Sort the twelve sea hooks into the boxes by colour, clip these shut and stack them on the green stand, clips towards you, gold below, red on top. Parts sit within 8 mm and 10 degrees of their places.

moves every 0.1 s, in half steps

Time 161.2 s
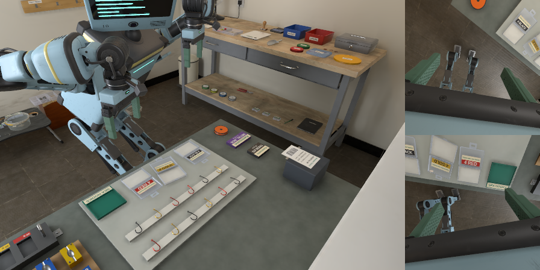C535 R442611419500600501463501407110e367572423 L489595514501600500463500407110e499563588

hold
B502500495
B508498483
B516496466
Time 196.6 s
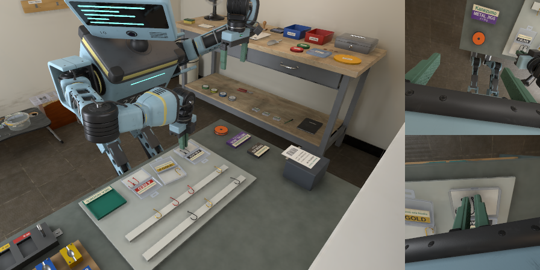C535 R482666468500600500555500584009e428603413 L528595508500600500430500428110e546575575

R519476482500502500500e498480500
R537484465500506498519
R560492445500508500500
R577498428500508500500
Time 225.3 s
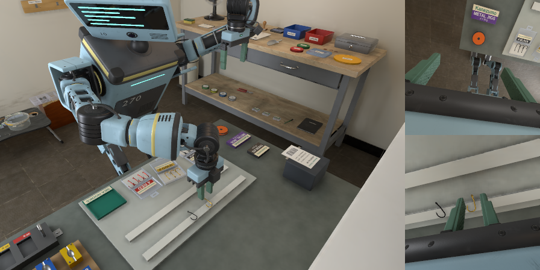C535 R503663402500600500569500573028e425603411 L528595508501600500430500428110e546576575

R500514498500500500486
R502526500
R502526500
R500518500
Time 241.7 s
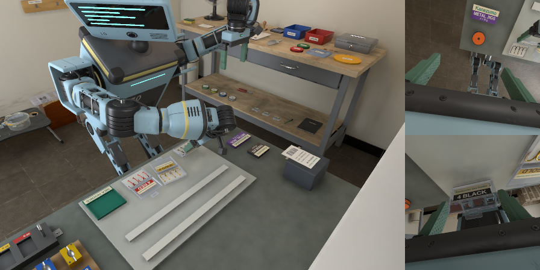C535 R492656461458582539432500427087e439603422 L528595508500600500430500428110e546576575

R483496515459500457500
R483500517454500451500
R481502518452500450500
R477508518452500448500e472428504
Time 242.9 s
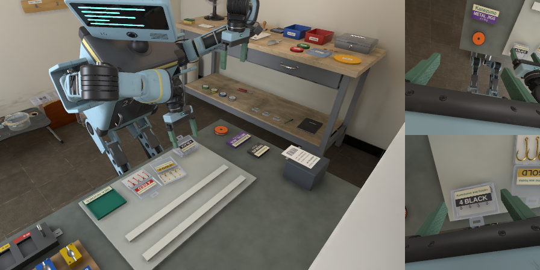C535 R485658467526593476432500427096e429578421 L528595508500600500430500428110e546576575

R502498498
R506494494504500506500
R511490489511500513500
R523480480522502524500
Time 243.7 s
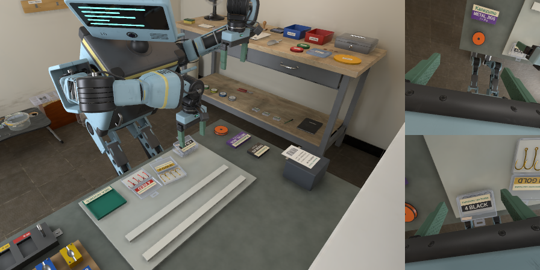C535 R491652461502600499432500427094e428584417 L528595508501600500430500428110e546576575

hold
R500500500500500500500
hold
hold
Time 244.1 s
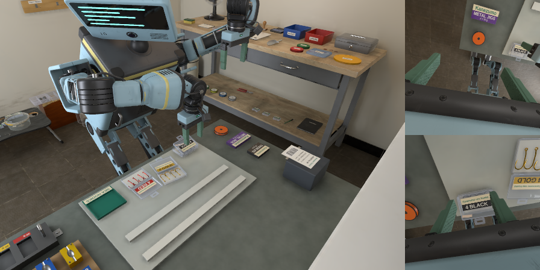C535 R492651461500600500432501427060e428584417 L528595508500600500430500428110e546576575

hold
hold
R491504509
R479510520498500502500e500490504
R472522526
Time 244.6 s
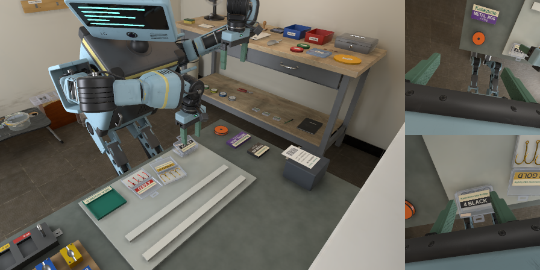C535 R489653463500600500432499427060e428583417 L528595508500600500430500428110e546576575

R470532528
R474538522
R481536516
R487530511
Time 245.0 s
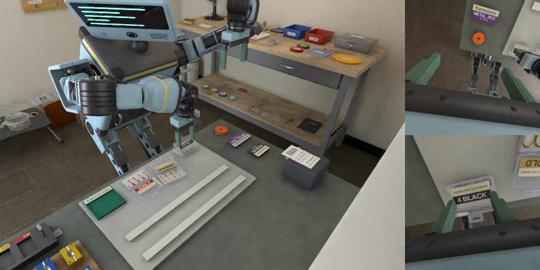C535 R484661468500600499432499427060e428586417 L528595508500600500430500428110e546576575

R493522509
R496516504
R498512502
R500510500
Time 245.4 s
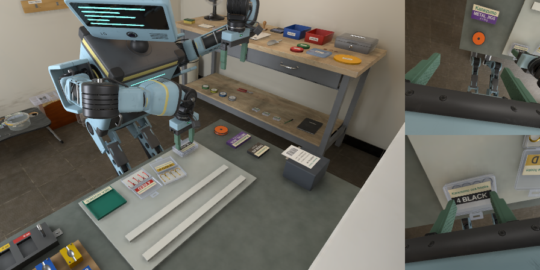C535 R483664469500600499432499427060e429588417 L528595508500600500430500428110e546576575

R500506500
R500492500
R500480500502494500500
R502480500502474500500
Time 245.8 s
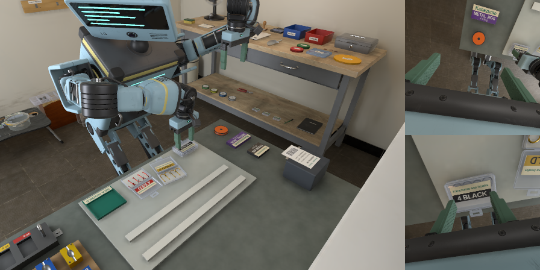C535 R483662469500600500435500424060e429587417 L528595508500600500430500428110e546576575

R502492498500450500524e498500498
R502498498500424500500e498504496
R502500500500402498500
R502500500500394498500e500512496
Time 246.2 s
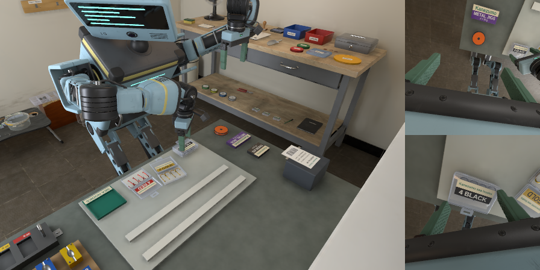C535 R484661469500600500491500400084e428589416 L528595508500600500430500428110e546575575

R500502498500392500500
R502500498500394500500
R502500498500402498500e500514496
R502500498500426498500
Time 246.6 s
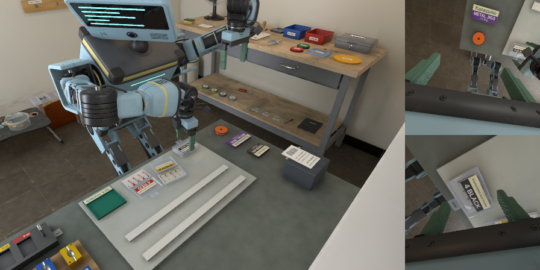C535 R484661468500600500562500421084e428592415 L528595508500600500430500428110e546576575

R502500500500452500500
R500500500500478500500
R500500500500492500500
hold
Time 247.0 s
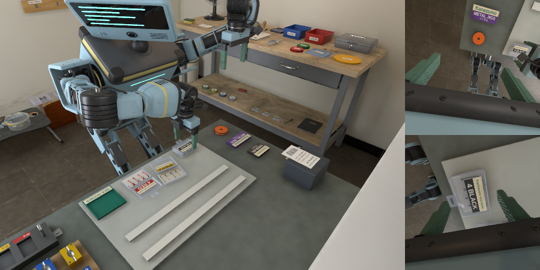C535 R484661468500600500573500432084e428593415 L528595508500600500430500428110e546575575

hold
R498516502
R496532504500502500494e504512500
R496532502e504512500
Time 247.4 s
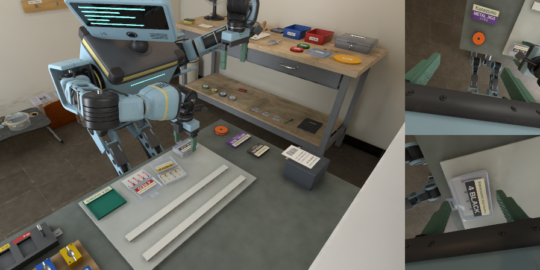C535 R484666469500600500573500431078e429595415 L528595508500600500430500428110e546576575

R500522500e504508502
R500514500
R500506500500500500483
hold
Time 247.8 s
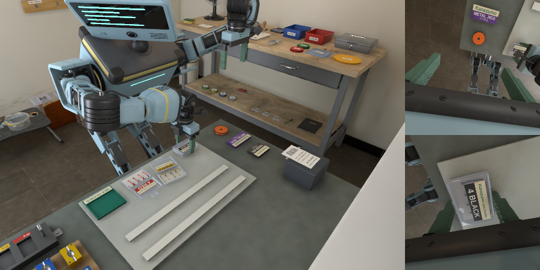C535 R484668468500600500573500431065e429596415 L528595508500600500430500428110e546575575

hold
hold
R500500500500500500512
hold
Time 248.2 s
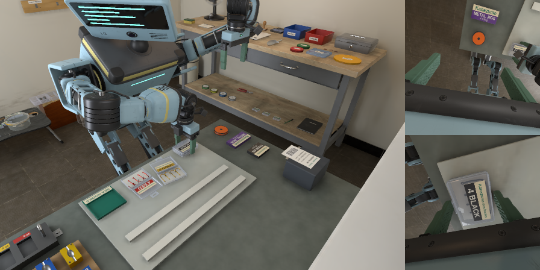C535 R484668468500600500573500431077e429596415 L528595508500600500430500428110e546575575

hold
hold
R500496500
R500482500
R500470500
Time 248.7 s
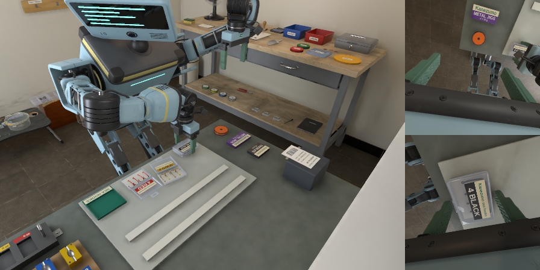C535 R484666468500600500573500431077e429595415 L528595508500600500430500428110e546575575

R495470492498506502500
R486476479494518506500
R466486453487540517500
R444494426482562527521e473474490
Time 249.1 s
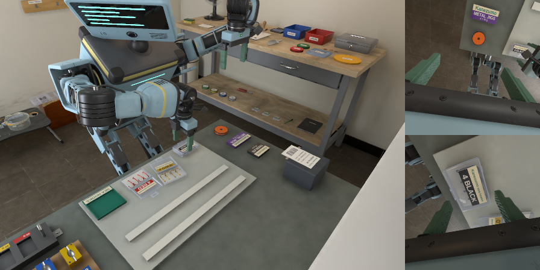C535 R480661463493600496561501421077e427591414 L528595508500600500430500428110e546575575

R429498409483578535500
R420498402485588543500
R416496402492592549500
R416496406500594548500e439514469
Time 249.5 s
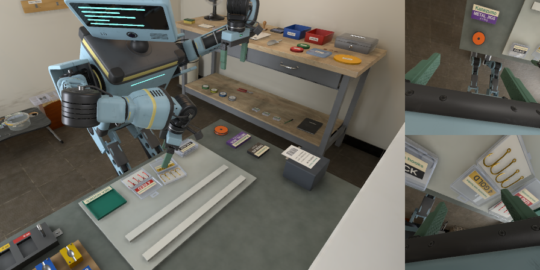C535 R463660443461592500501501400098e417590409 L528595508500600500430500428110e546576575

R421496410508592546500e433518469
R427496415513588543500e432524471
R443500432517570535500
R462502453516550523500
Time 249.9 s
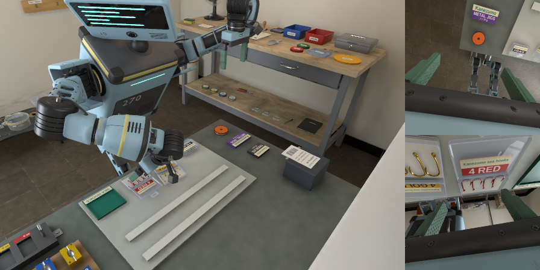C535 R448660425447575539441500419098e402595403 L528595508501600500430500428110e546575575

R480506475509528511500
R493506491502510504500
hold
hold
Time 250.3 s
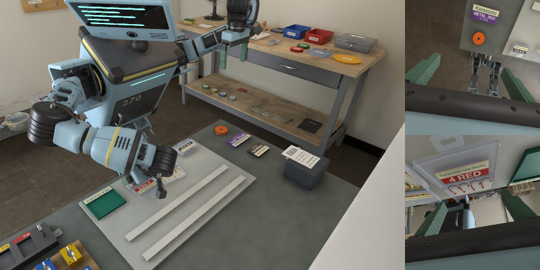C535 R445661421449571549431500428098e399598402 L528595508500600500430500428110e546575575

hold
R498516504
R498530506
R498530504
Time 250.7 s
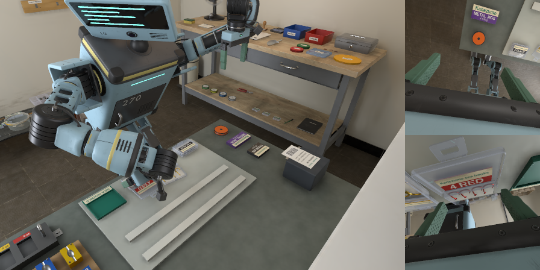C535 R445665422449571549431500427098e400599401 L528595508500600500430500428110e546575575

R500522500
R500514500
R500506500500498500488
hold
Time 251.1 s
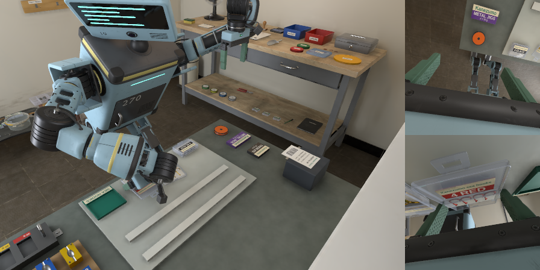C535 R445667422448571548432500427088e400601401 L528595508500600500430500428110e546575575

hold
R500498500500500500496
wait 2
R500500500
R496500496
R493500492
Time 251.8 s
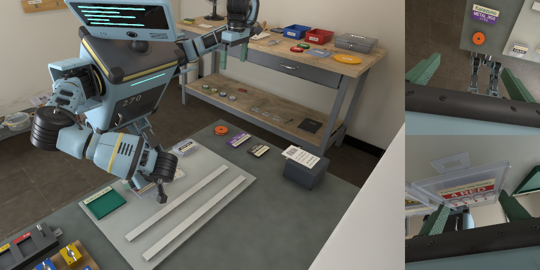C535 R444667422448571548432500427087e400601401 L528595508500600500430500428110e546575575

R491500491
R491500491
R493500492
R498500498500500500511
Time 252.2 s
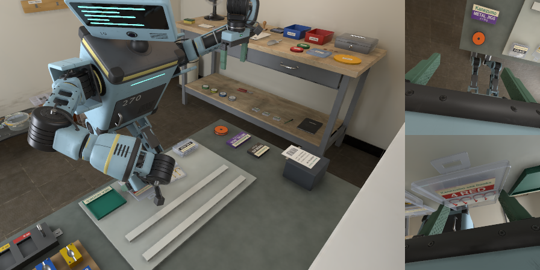C535 R443667420448571548432500427087e398601401 L528595508500600500430500428110e546575575

R500500500e504490502
Re502490502
hold
R502502498
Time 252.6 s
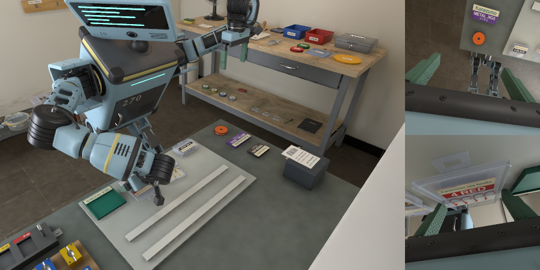C535 R443667420448571548432500427098e399600401 L528595508500600500430500428110e546575575

R509500491
R523500480
R539500463
R550502452
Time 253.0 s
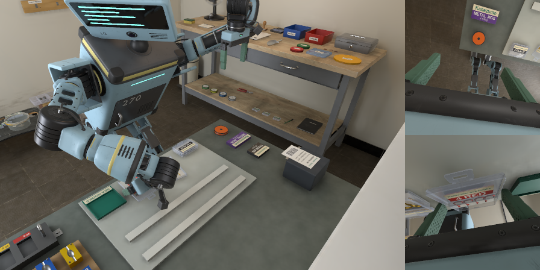C535 R448667416448571548432500427098e404602402 L528595508501600500430500428110e546575575

R543502459498500500500
R528500472
R513500487
hold
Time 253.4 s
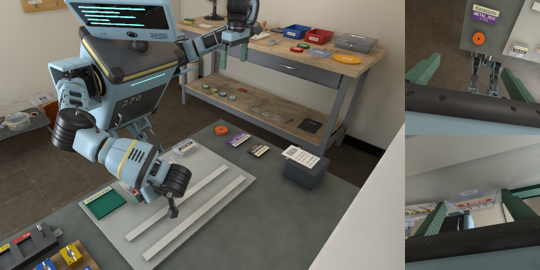C535 R454667409448571548432500427098e412604405 L528595508501600500430500428110e546575575

hold
hold
R500498500
R502498500500500500486
hold
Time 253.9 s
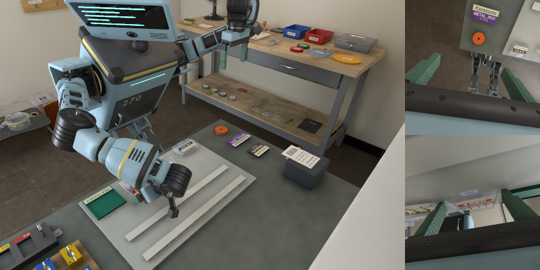C535 R454667409448571548432500427096e412604405 L528595508500600500430500428110e546575575

R500500500
R498500500500500500495
R500498500498500498500
R500494500491500491500
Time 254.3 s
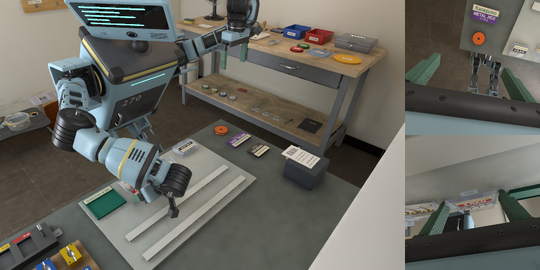C535 R454667409449571548432500427087e412604405 L528595508500600500430500428110e546575575

R500488502482500481500e459464489
R498482502471500468500e431444487
R496474504461500457500
R494472506454502449500
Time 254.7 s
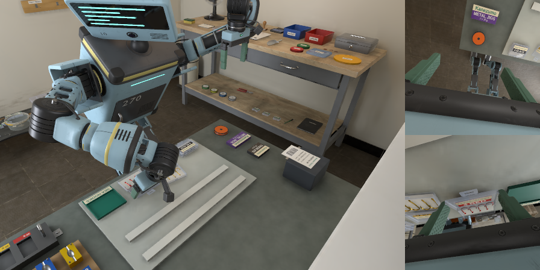C535 R454663409467589530432499427087e397594402 L528595508500600500430500428110e546575575

R493478509452502448500
R491476513452500446500
R487480517449498444500e386508505
R485484517452498448500
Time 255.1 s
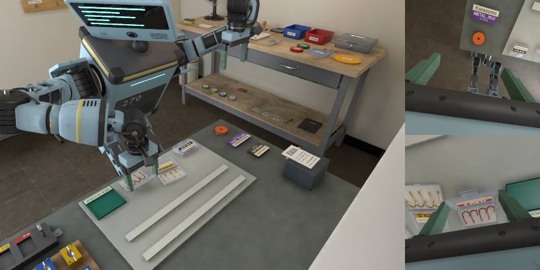C535 R452658411507599493431499427087e372590402 L528595508500600500430500428110e546576575

R489490513467500462500
R495496508482500477500
R498500504491500491500
R500502500498500498510
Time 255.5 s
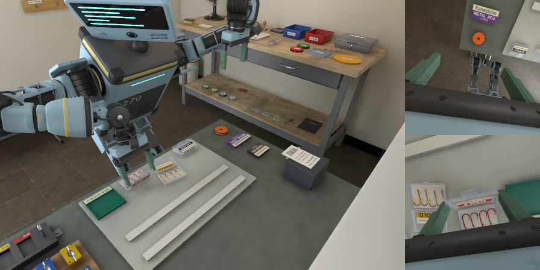C535 R450656413526593475431500427087e363593403 L528595508500600500430500428110e546576575

R500504500500498500509
hold
hold
R500500500504502506500
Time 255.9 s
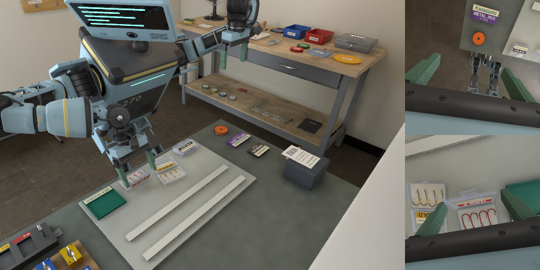C535 R450657413527593475432500427096e362593403 L528595508500600500430500428110e546576575

R500502498516502519500
R500506498531500534500
R498508498546500551500e573500488
R498506500557500562500
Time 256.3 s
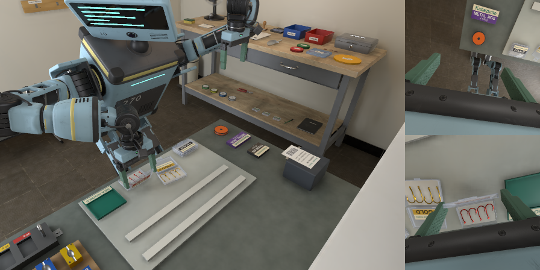C535 R450658413503600496431499427096e372592401 L528595508501600500430500428110e546576575

R498502502561500563500
R500498500559500562500e619510503
R500496500555500558500 L500500500
R502494500541500543500
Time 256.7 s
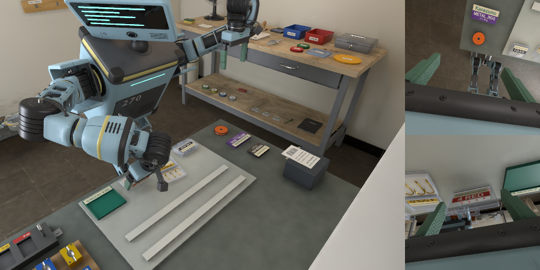C535 R450658413459583538432500427096e397595402 L528595508501600500430500428110e546575575

R500496498526500528500
R500498498511500513500
R500500500502500504488
hold
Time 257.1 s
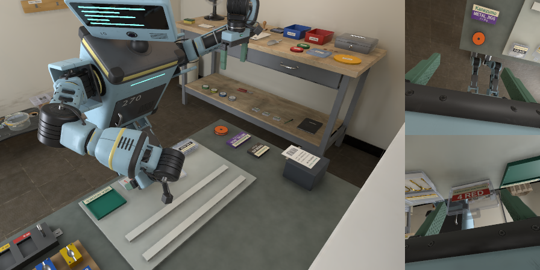C535 R450657414449571548432500427096e404599403 L528595508501600500430500428110e546575575

hold
hold
R498500500496500498495
R496496502489500489500
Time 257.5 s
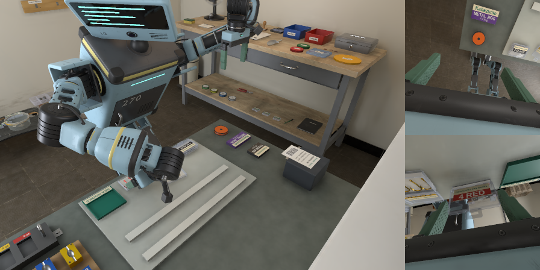C535 R450657414450573547432500427087e404599403 L528595508500600500430500428110e546575575

R492494507478502478500
R487494513465502463500e417458492
R483494517456500453500
R481498518452500450500
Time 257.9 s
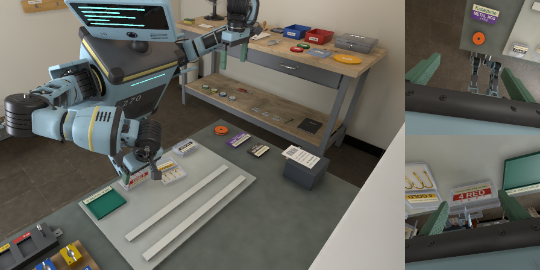C535 R447655416475594522432499427087e387591401 L528595508500600500430500428110e546576575

R481502520452500448500
R479510520452500446500
R480514522449498444500
R483516519460498453500e423522514
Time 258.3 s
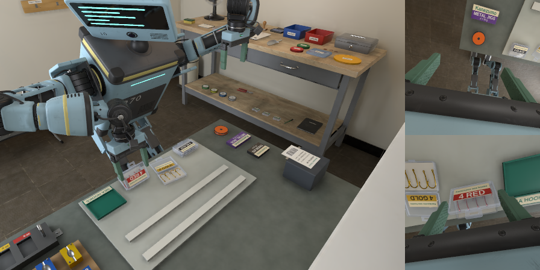C535 R443657420516597483432499427087e363593403 L528595508500600500430500428110e546576575

R489514513476500470500e455518510
R494510506487500485500
R498504502496500494510
R500504500502500500509
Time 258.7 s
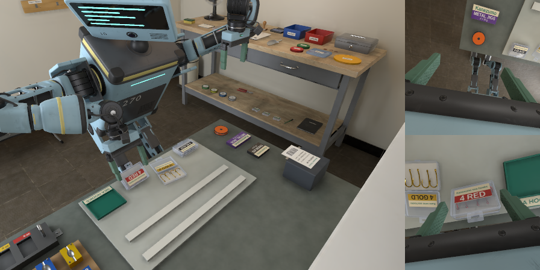C535 R442658421527593475432500427097e357595404 L528595508500600500430500428110e546576575

hold
R504496496504500506500
R509490491511500511500
R519482480520500523500
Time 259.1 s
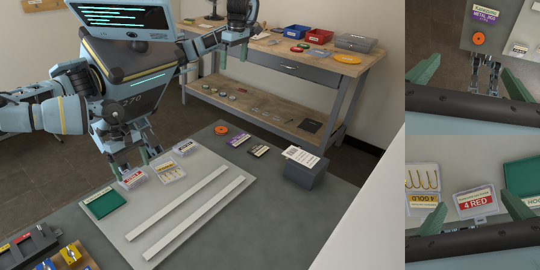C535 R443657419520596481432500427096e359594404 L528595508501600500430500428110e546576575

R528472472529500532500
R528470476528500530500
R521478484522500522464
R509488491511500513500
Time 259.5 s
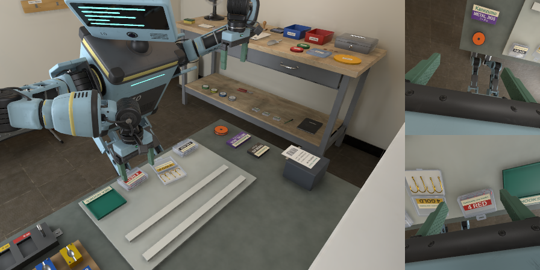C535 R449651415501600499432500427086e371589402 L528595508501600500430500428110e546576575

R502496496504500504500
hold
hold
hold
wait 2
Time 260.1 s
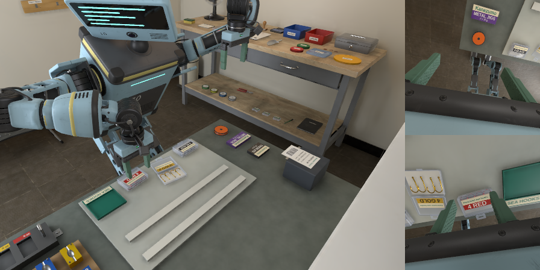C535 R449651415500600500432500427060e372589402 L528595508500600500430500428110e546576575

R491504509
R479510520e486498503
R472522526
R472532528
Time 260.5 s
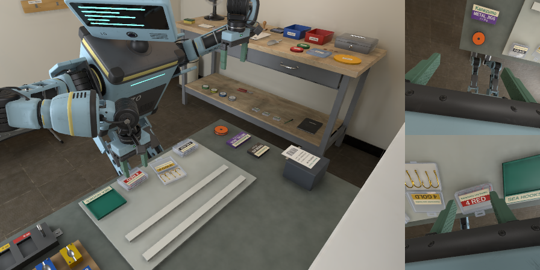C535 R445654418500600500432500427060e369589403 L528595508500600500430500428110e546575575

R476538524
R481536518
R487530511
R492522507
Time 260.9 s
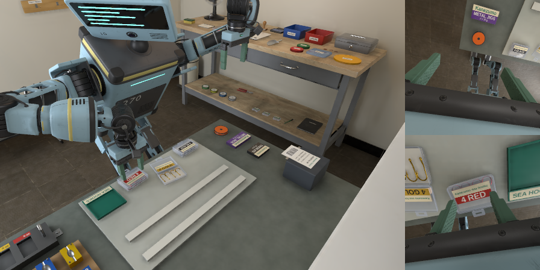C535 R441661422500600500432500427060e366593402 L528595508500600500430500428110e546576575

R496516504
R498512502
R498510500
hold
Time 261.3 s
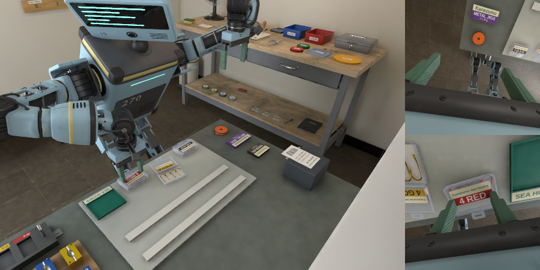C535 R440664423500600500432500427060e366594402 L528595508500600500430500428110e546576575

R500492500500498500500
R500482500500494500500
R502482500500474500500
R502490500500450500524e504490502
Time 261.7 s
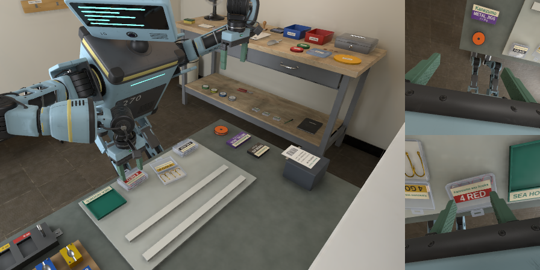C535 R440662423500600500438500421060e366594402 L528595508500600500430500428110e546576575

R502498498498424500500e502494500
R502500498498404498500
R500500498500394500500
R500500498500390500500e502500500
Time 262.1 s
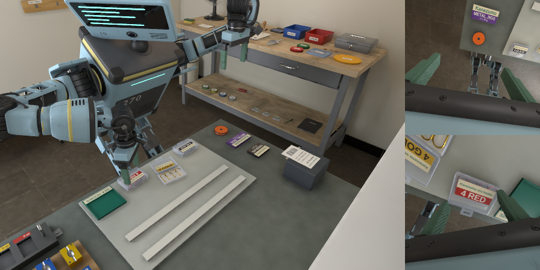C535 R440661422500600500501500400084e366594402 L528595508500600500430500428110e546575575

R502500498500392498500
R504500500500400498500
R502500500498426500500
R502500498498452500500e502496500
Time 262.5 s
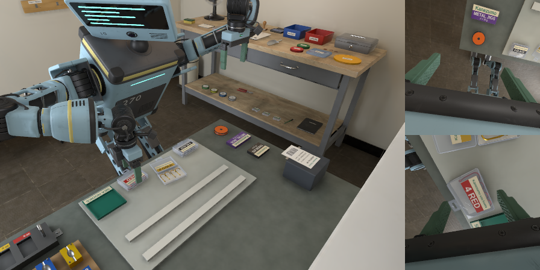C535 R441661422500600500566500424084e366595402 L528595508500600500430500428110e546575575

R500500500500476500500
hold
hold
hold
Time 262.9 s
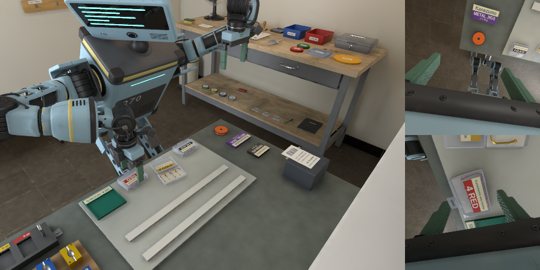C535 R441661422500600500573500432084e367594402 L528595508500600500430500428110e546576575

R498508500500496500500
R496516500500490500500
R496522500500490498500
R498524500500494498494
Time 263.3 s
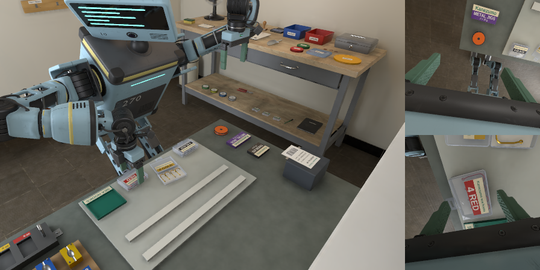C535 R440664422500600500577500436084e366596402 L528595508500600500430500428110e546576575

R500522500
R500518500
R500510500
R500504500500500500483
